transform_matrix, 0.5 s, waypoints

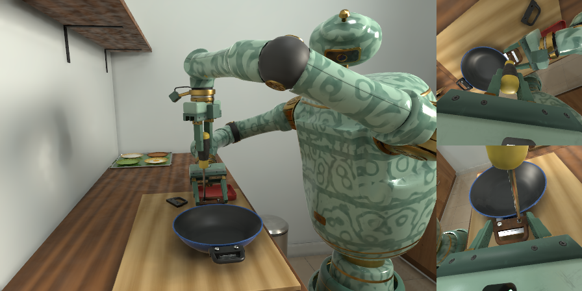R 468 -73 71, 5 82 -57, 100 -7 -1, 71. L 488 -66 234, -1 -2 -100, -73 -68 3, 29. Base. Camera 621 698 384, -22 -96 -19, -97 22 -1
right matrix: 0.046 0.998 0.051 0.468 0.570 -0.068 0.819 -0.073 0.820 -0.008 -0.572 0.071; gripper: 0.071
left matrix: 0.679 -0.734 -0.014 0.488 -0.734 -0.679 -0.025 -0.066 0.009 0.027 -1.000 0.234; gripper: 0.029
base: 0.000 0.000 0.000

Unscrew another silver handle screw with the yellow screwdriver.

right matrix: 0.046 0.998 0.052 0.468 0.570 -0.069 0.818 -0.073 0.820 -0.008 -0.572 0.071; gripper: 0.061
left matrix: 0.948 0.319 -0.019 0.486 0.319 -0.948 -0.017 -0.070 -0.024 0.010 -1.000 0.233; gripper: 0.000
